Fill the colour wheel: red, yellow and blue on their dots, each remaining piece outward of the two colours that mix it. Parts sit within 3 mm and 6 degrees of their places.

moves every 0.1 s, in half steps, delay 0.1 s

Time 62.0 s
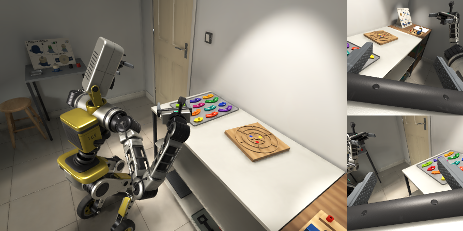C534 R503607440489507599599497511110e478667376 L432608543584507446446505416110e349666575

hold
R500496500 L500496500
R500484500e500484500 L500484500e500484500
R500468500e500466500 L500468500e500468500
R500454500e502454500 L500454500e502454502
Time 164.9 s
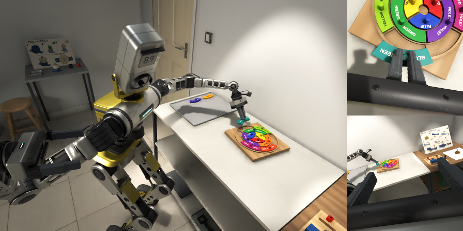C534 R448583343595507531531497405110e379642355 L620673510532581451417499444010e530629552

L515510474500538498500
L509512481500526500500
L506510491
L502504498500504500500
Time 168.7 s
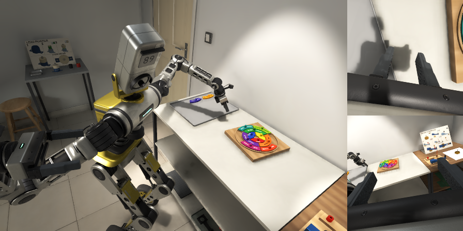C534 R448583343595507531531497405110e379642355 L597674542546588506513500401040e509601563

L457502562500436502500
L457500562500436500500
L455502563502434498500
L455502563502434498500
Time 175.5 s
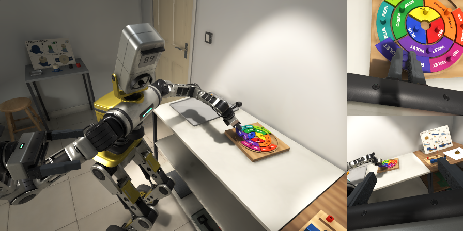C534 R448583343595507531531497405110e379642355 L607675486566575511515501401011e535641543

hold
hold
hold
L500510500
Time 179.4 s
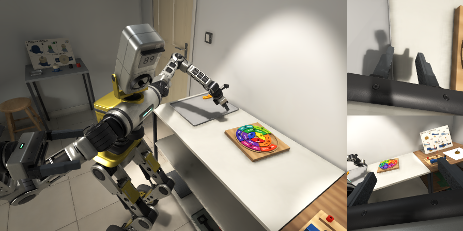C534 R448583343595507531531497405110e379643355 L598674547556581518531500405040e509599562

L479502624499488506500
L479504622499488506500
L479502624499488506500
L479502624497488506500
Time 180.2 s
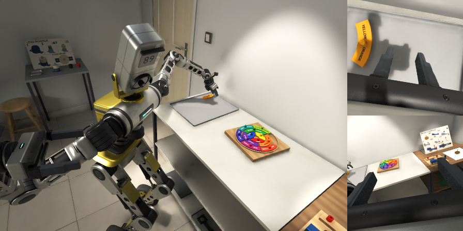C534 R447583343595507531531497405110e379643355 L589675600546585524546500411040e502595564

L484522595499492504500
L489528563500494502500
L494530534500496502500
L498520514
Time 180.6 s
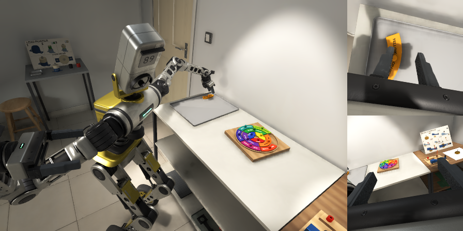C534 R448583343595507531531497405110e379642355 L586680617543587525551500414040e506606565

hold
L500500502
hold
L498502502
L487514504
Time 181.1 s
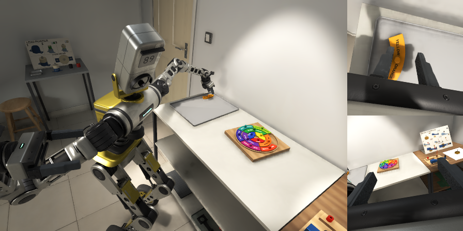C534 R448583343595507531531497405110e379642355 L585682618543587526551500414040e508608565

L478526508500498498500
L483534507
L493532503
L500520500
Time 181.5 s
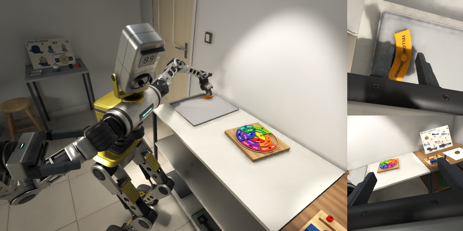C534 R447583343595507531531497405110e379642355 L582686620543586526552500415040e507608565

hold
hold
L500500500500500500487
hold
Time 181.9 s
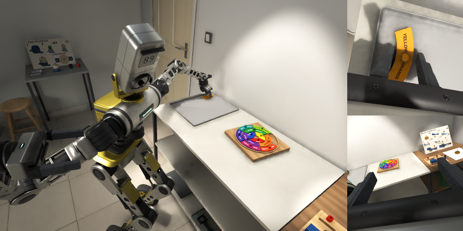C534 R448583343595507531531497405110e379642355 L582689620543586526552500415040e508610565

L500502500
hold
hold
L500500500500500500473
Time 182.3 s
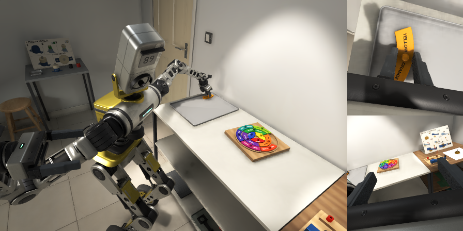C534 R448583343595507531531497405110e379642355 L582689620543586526552500415027e508610565

hold
hold
hold
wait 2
L500482500
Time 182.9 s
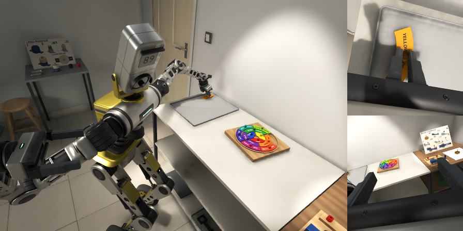C534 R448583343595507531531497405110e379642355 L582689620543586526552500415011e508610565

L500462500
L500442500
L500436500e479478505
L500444500
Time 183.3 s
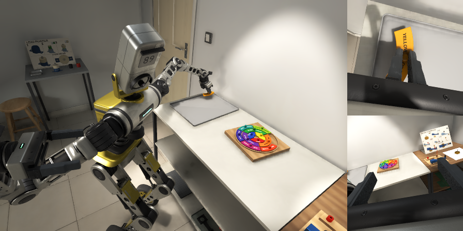C534 R448583343595507531531497405110e379642355 L582680620543586526552500415011e506606565

L500460500
L500480500
hold
hold
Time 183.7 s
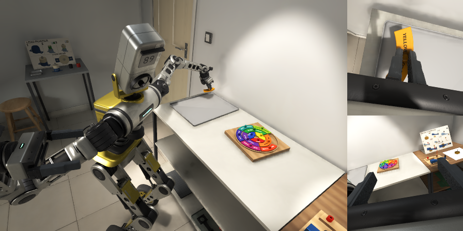C534 R448583343595507531531497405110e379642355 L582673620543586526552500415011e503603565

B500500499
B503500491
B507500478
L505500497 B512500462
R500500500 B516499448
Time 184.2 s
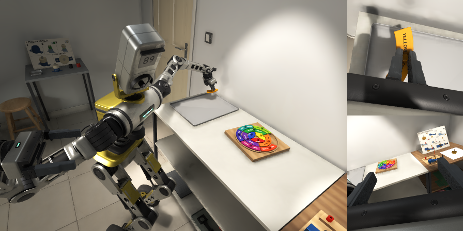C534 R445583342596507526527497404110e377642357 L591673613544586524548500412011e507603563

R498500500 B520499437
L502498498 B522499431
B522499429
L500500498 B521498431
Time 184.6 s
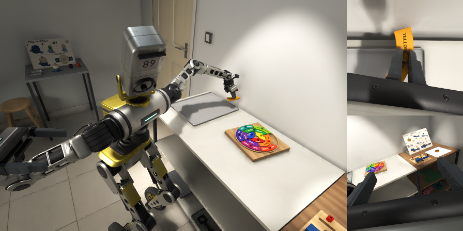C534 R432583341599507508508497400110e369643367 L628673578548586515531500405011e534603547

B520498436
B517499445
L506502503 B513500458
B508500474
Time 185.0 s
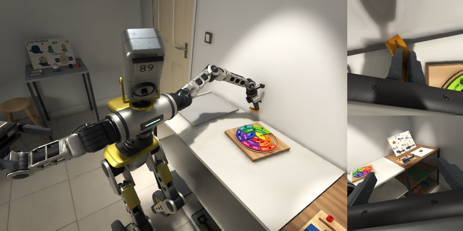C534 R419583342599507490490497401110e362643380 L655673540549587507513500401011e558603525

R500500500 L501498504 B503500489
L499498506
R502500500
hold
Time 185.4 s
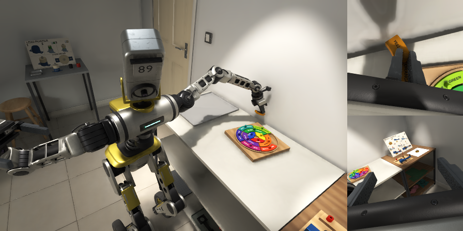C534 R417583342599507486487497401110e361643383 L659673533550587504510500400011e564603519

hold
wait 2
L500500500500500500500
Le495512507
hold
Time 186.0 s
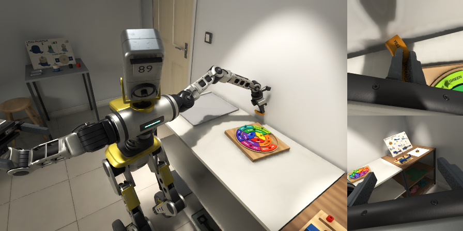C534 R417583342599507487487497401110e361642383 L658673533550587504510500400011e563603519

Le495514507
Le494520509
hold
hold
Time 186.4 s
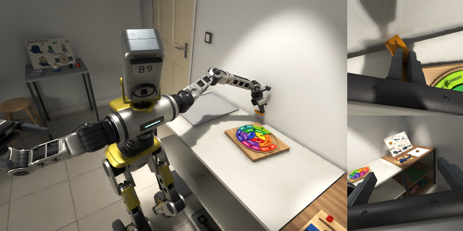C534 R417583342599507487487497401110e361643383 L658673533550587504510500400011e562607521

hold
L501488484500498500500
L500476464500494500500
L500478431500484500500e498480498
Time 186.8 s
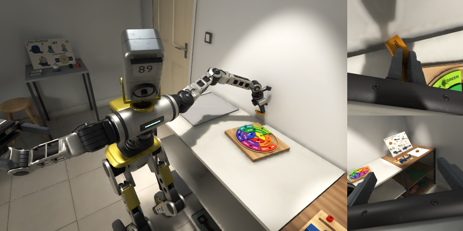C534 R417583342599507487487497401110e361643383 L659671531550587505511500401011e562606521

L500490405500474500500e510486490
L501502391500460500500e526496478
L500506392500446502500
L500504405500438500500
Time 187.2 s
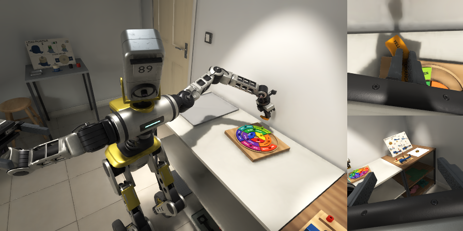C534 R417583342599507486487497401110e361643383 L659670511547587517533500406011e564603519

L500506415500436498500
L501506425500436498500
L499506433500436500500
L498508441500436500500
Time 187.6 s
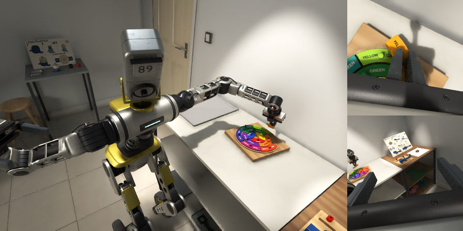C534 R417583342599507487487497401110e361643383 L659671493535587536572500431011e575615509

L497510445500438500500
L497512449502444500500
L497514457502450500500
L497518469502464500500
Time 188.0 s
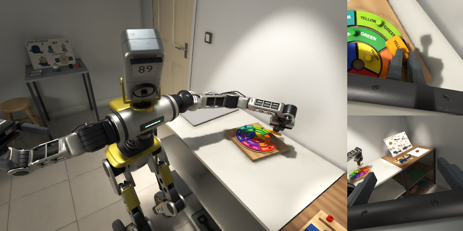C534 R417583342599507486487497401110e361643383 L658673481516587547595500469011e585629490

L499520482500478500500
L499512492500488500500
hold
L500502498
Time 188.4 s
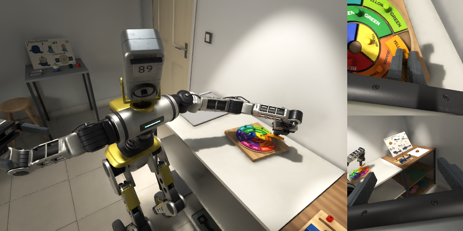C534 R417583342599507487487497401110e361643383 L658676478508586550599500484011e588631479

hold
L500500500500502498500
L502494500509508497500
L502486502517516497500
L502486502529526495500
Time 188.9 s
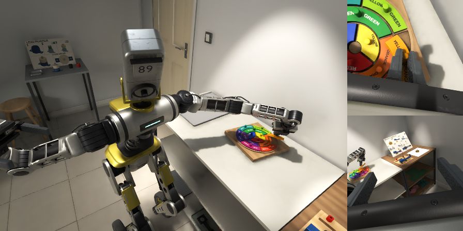C534 R417583342599507487487497401110e361643383 L658675478510585552598500481011e587631480

L503492505538532490500
L504498503540534489500
L502502500537532488500
L502508500528524489500
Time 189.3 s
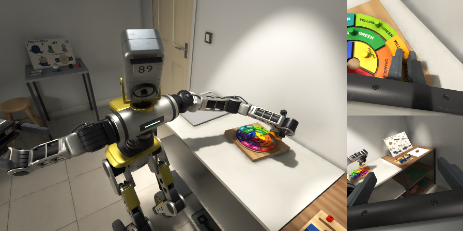C534 R417583342599507486487497401110e361643383 L659674478528569567592501461011e586632485

L502514500520516491500
hold
L500502500502502498500
hold
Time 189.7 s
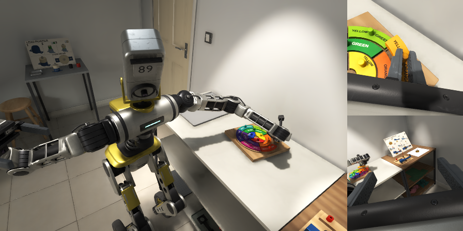C534 R417583342599507487487497401110e361643383 L659676478541555573586503449011e585634487

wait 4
L500500502
hold
hold
hold
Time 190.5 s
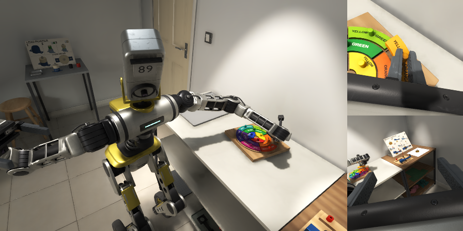C534 R417583342599507487487497401110e361643383 L659675478541555572586503449011e585633488

L500510500
L500518500502500498500
L500524498
L500522498
L500520500
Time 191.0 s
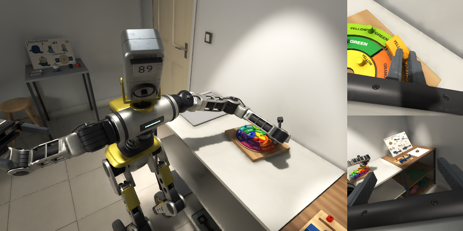C534 R417583342599507487487497401110e361643383 L659679478541554573586503449011e585635487

L500518500
L498516500
L498512500
L500506500
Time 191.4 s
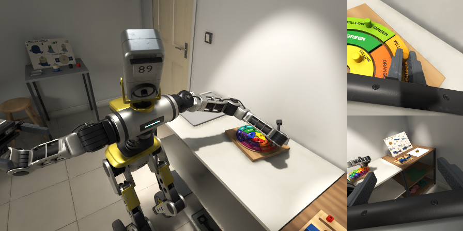C534 R417583342599507487487497401110e361643383 L659683478541554573586503449011e585636486

hold
L500504500
hold
L500504500502500500529
L500502500
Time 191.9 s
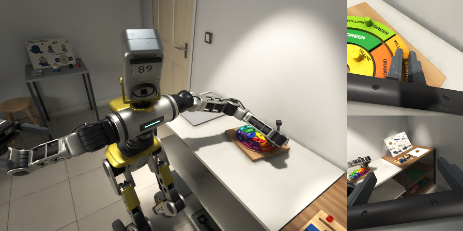C534 R417583342599507487487497401110e361643383 L659683478542554573586502449011e585636486

L500498500500500502500
L500492500
L500488500
L500472500
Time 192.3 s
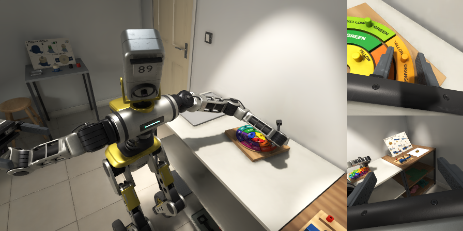C534 R417583342599507486487497401110e361643383 L659682478541554573586503449040e585636486

L498448500500502500500
L482420499500510500500
L464402500500520498540
L441402500500532498540
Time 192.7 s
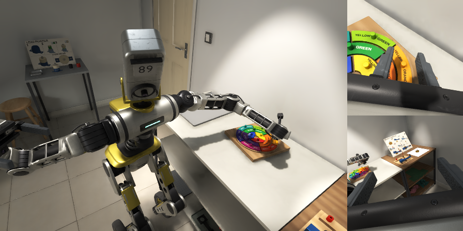C534 R417583342599507487487497401110e361643383 L656669478545554571583502445040e584632490

L423414499500540500540
L409426499498546500537
L401434497498550500500e417406593
L403442496500550500500e407416581
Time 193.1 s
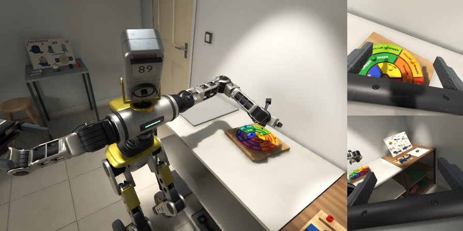C534 R417583342599507487487497401110e361643383 L639651477566554553562501422110e574614510

L411450497498544502500
L430462496500534502500
L450474497500524502500
L474488498500514502500
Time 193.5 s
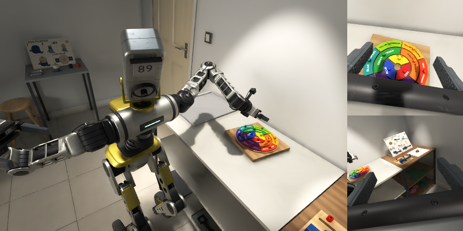C534 R417583342599507487487497401110e361642383 L622641476578554531537501407110e555598524

hold
hold
hold
hold
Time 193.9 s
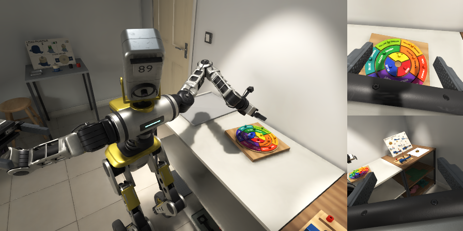C534 R417583342599507486487497401110e361642383 L620640476579555528533501406110e550596526

hold
hold
hold
hold
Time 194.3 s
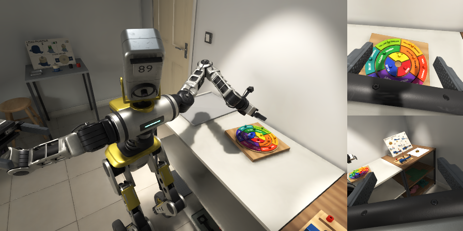C534 R417583342599507487487497401110e361642383 L620640476579555528533501406110e550596526

hold
hold
hold
hold
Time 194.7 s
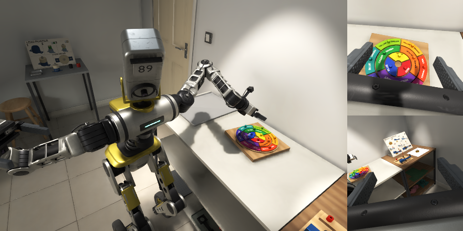C534 R417583342599507487487497401110e361642383 L620640476579555528533501406110e550596526

done
